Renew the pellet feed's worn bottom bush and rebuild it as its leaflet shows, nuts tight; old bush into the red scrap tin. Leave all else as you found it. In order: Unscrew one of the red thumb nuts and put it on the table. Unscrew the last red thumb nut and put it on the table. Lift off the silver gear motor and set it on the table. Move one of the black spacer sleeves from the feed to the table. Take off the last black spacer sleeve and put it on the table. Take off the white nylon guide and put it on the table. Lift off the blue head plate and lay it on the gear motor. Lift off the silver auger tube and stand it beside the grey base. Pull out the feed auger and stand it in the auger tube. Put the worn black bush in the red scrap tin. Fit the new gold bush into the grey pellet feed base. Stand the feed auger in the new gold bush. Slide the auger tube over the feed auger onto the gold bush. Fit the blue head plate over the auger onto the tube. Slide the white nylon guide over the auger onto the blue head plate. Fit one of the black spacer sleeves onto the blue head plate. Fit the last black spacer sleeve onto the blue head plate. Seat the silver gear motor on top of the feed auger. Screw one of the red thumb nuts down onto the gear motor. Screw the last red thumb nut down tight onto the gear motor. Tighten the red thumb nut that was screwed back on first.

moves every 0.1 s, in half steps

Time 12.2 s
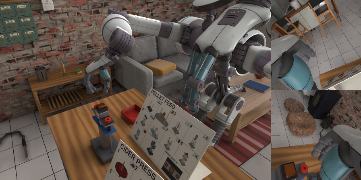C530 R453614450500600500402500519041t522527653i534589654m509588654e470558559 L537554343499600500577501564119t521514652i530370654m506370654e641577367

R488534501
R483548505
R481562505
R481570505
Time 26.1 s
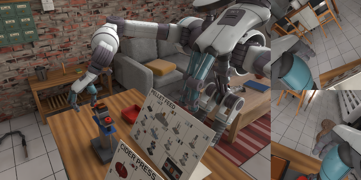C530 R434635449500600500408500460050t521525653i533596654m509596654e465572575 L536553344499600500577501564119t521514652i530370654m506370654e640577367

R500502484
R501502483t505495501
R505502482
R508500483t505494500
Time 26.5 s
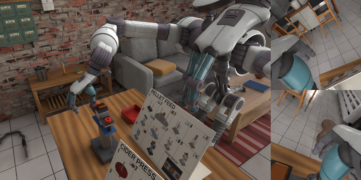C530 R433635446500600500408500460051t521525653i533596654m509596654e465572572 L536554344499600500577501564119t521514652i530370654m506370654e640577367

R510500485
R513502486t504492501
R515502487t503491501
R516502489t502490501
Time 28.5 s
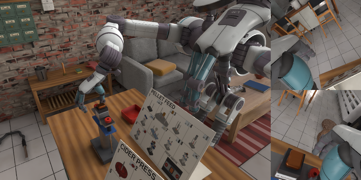C530 R443635448500600500408500461060t519515653i533596654m509596654e466570573 L537554343499600500577501564119t521514652i530370654m506370654e640577367

R494500510t497508500
R495500505t498509500
Rt499510499
Rt500510499
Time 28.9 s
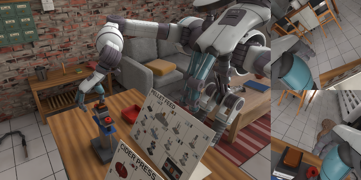C530 R443635449500600500408500461058t518517653i533596654m509596654e466570575 L537553343499600500577501564119t521514652i530370654m506370654e640577367

hold
Rt501510499
R493500504t501511499
R490500507t502511499
R486500510t502512499
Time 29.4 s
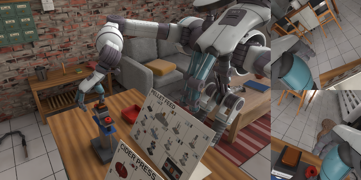C530 R442635450500600500408500461058t520518653i533596654m509596654e466571575 L537553343499600500577501564119t521514652i530370654m506370654e640577367

R484502509
R483502507t502513499
R482500503
R484500500t504511499
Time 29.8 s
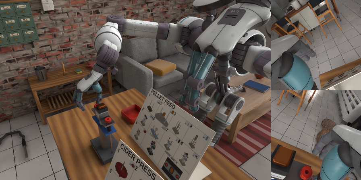C530 R439635452500600500408500460053t518522653i533596654m509596654e465571577 L537553344499600500577501564119t521514652i530370654m506370654e640577367

R484500496t505509499
R486500494
R488500493t506504499
R490500493t506502500
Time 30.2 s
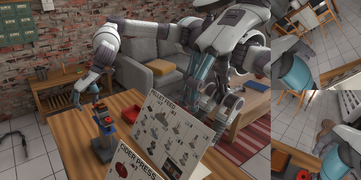C530 R436635451500600500408500460047t520528652i533596654m509596654e465571577 L537554344499600500577501564119t521514652i530370654m506370654e640577367

R491500490t505499500
R490500488t505498501
R492502488t504496501
R496502487t504496501
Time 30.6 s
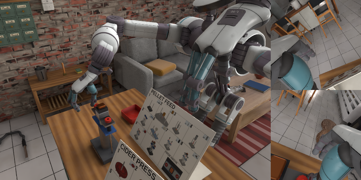C530 R434635449500600500408500460050t522526653i533596654m509596654e465572575 L536553344499600500577501564119t521514652i530370654m506370654e640577367

R498502484t504495501
R501502483t504495500
R503502482t504494500
R505502482
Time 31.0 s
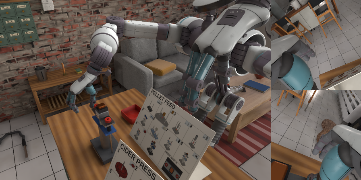C530 R433635447500600500408500460051t521525652i533596654m509596654e465572573 L536554344499600500577501564119t521514652i530370654m506370654e640577367

R508502483t504493501
R512502484t504492501
R515502486t504491501
R517502487t504490501
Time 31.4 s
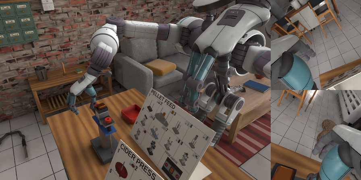C530 R434635444500600500408500460050t523525653i533596654m509596654e466572570 L536554343499600500577501564119t521514652i530370654m506370654e640577367

R518502491t503489501
R519502493t502488501
R518502497t499488501
R516502500t497488501
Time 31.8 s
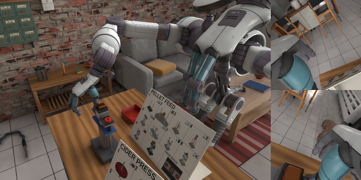C530 R437635442500600500408500461055t528520654i533596654m509596654e466572568 L537554343499600500577501564119t521514652i530370654m506370654e641577367

R516502504t495490500
R514502506t493492500
R514500506t493496499
R513500509t493499499
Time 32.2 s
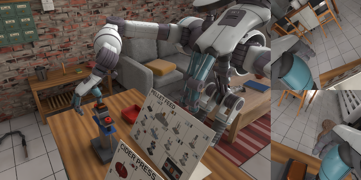C530 R440635442500600500408500461062t524513654i533596654m509596654e466571569 L537554343499600500577501564119t521514652i530370654m506370654e640577367

R511500509t493501499
R510500512t493502500
R508500514t493503500
R504500515t494503500
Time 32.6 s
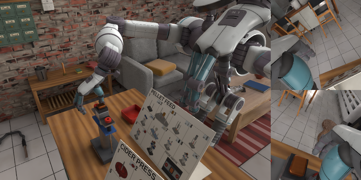C530 R442635444500600500408500461060t522515654i533596654m509596654e466571570 L537554343499600500577501564119t521514652i530370654m506370654e640577367

R502500516t494504499
R499500517t494505499
R497502518t494506499
R495500518
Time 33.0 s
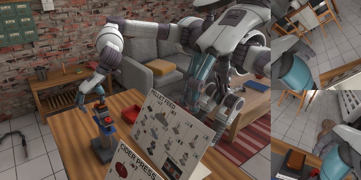C530 R443635447500600500408500461060t520516653i533596654m509596654e466571573 L537554343499600500577501564119t521514652i530370654m506370654e640577367

R492500517t496507499
R489500513t497508499
R489502511t499509499
R486502510t500509500
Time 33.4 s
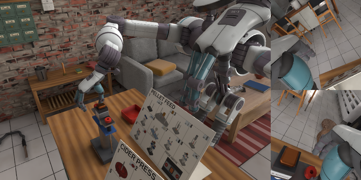C530 R442635450500600500408500461058t517517653i533596654m509596654e465571576 L537553344499600500577501564119t521514652i530370654m506370654e640577367

R486502508t502509500
R485500506t503509500
R485500504t504508500
R485500500e501494504
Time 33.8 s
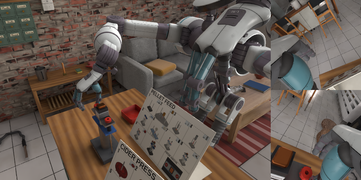C530 R439635452500600500408500461054t517521653i533596654m509596654e465572577 L537553344499600500577501564119t521514652i530370654m506370654e640577367

R485502498t505506499
R486500496t505505499
R488502493t506504499
R489500491t505503500
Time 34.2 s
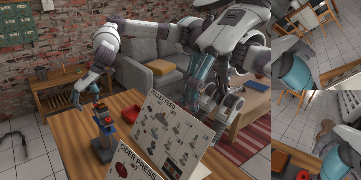C530 R436635451500600500408500460051t519524652i533596654m509596654e465571577 L537554344499600500577501564119t521514652i530370654m506370654e641577367

R490500488t505501500
R492500488t506500501
R494500487t506499501
R496500485t506498501
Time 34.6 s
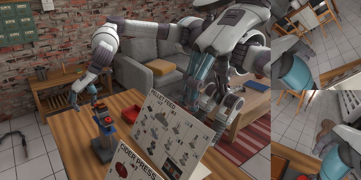C530 R434635449500600500408500460051t521524653i533596654m509596654e465571575 L536553344499600500577501564119t521514652i530370654m506370654e640577367

R499500482
R501502481t505497500
R505502482t505496500
R508502483t505494501
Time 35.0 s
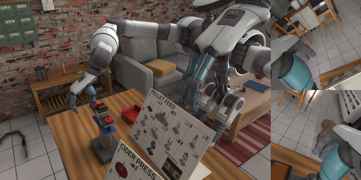C530 R433635446500600500408500460049t522526653i533596654m509596654e465572572 L536554343499600500577501564119t521514652i530370654m506370654e641577367

R510502485t505493501
R513502486t504491501
R515502487t504490501
R518502489t503489501
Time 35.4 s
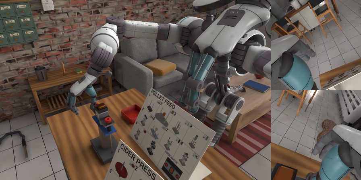C530 R434635444500600500408500461050t525526653i533596654m509596654e466572570 L536554343499600500577501564119t521514652i530370654m506370654e641577367

R516502491t501488501
R509502489t499487501
R499502490t497488500
R485502500t496491500
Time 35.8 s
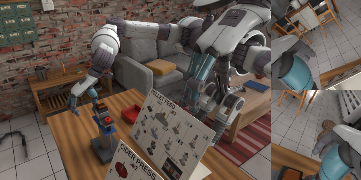C530 R435635441500600500408500461059t526516654i533596654m509596654e466572567 L537554343499600500577501564119t521514652i530370654m506370654e641577367

R475502513t496494499
R474500532t494497499
R484500546t493499499
R502500553t492498500
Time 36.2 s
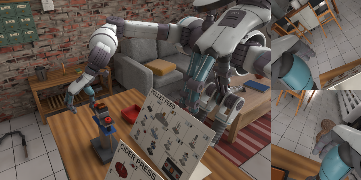C530 R431635448500600500408500461060t522516653i533596654m509596654e465572572 L536554343499600500577501564119t521514652i530370654m506370654e641577367

R522500548t494498500
R534498534t500504500
R543500519t502505500
R545500504t503505500
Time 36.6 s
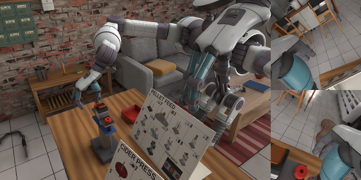C530 R439635454500600500408500461057t520518653i533596654m509596654e465572580 L537553344499600500577501564119t521514652i530370654m506370654e640577367

R538500494500502500500e502488491
R526500491500514500500
R519500493502526499500
R512498492502534499500
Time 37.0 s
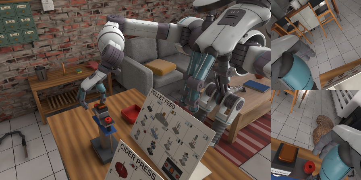C530 R444635453500600500404500472055t521520653i533596654m509596654e466570577 L537553344499600500577501564119t521514652i530370654m506370654e640577367

R512500492500532500500
R509500495500520500500
hold
R498498501502502499500
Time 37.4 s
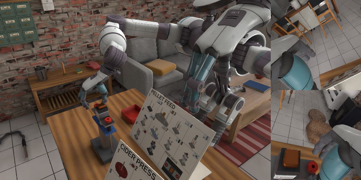C530 R445635452500600500401500484055t521520653i533596654m509596654e466569571 L537554343499600500577501564119t521514652i530370654m506370654e640577367

hold
R500500500
R502502499500502500500
R505500496500514500500
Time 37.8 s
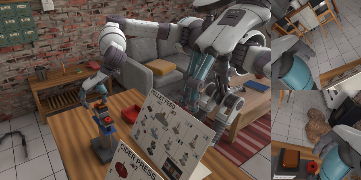C530 R445635452500600500401500486055t521520653i533596654m509596654e466569571 L537554343499600500577501564119t521514652i530370654m506370654e640577367

R509500493500526500500
R510500493500528500500
R509500495500522500500
R506500498501512502500
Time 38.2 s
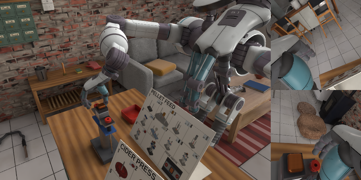C530 R447635451500600500400500504055t521520653i533596654m509596654e467569565 L537554343499600500577501564119t521514652i530370654m506370654e640577367

hold
hold
hold
Rt500501500i500499500m500498500
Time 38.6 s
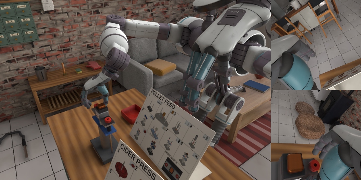C530 R447635451499600500400499505055t521520653i533596654m509596654e467569564 L537553344499600500577501564119t521514652i530370654m506370654e640577367

Rt500504500i500495500m500495500
hold
Rt500504500i500495500m500495500
Rt500504500i500495500m500495500
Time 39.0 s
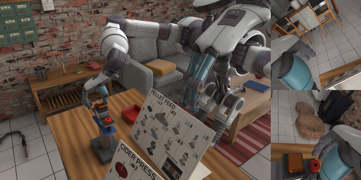C530 R447635451499600500400499504045t521524653i533590654m509590654e467569564 L537554343499600500577501564119t521514652i530370654m506370654e640577367

Rm500495500
Rt500504500i500496500m500495500
Rt500504500i500496500m500495500
Rt500504500i500496500m500495500
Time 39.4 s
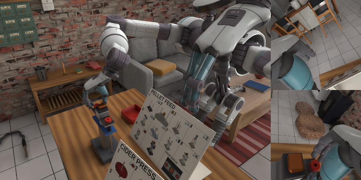C530 R447635451499600500400499504035t522529653i533585654m509583654e467569564 L537554343499600500577501564119t521514652i530370654m506370654e640577367

Rt500504500i500495500m500495500
Rt500504500i500496500m500495500
Rt500504500i500495500m500495500
Rt500504500i500495500m500495500
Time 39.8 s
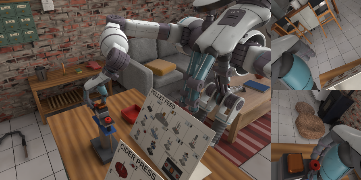C530 R447635451499600500400499504024t522533653i533579655m509577654e467569564 L537554343499600500577501564119t521514652i530370654m506370654e640577367

Rt500504500i500495500m500495500
Rt499500500i500495500m500495500
Rt500503499i500499499m500499499
R500500500t500510498i500497499m500497498
Rt501517496i499494498m500494497
R500500500500498500500t501518495i499492498m499493497
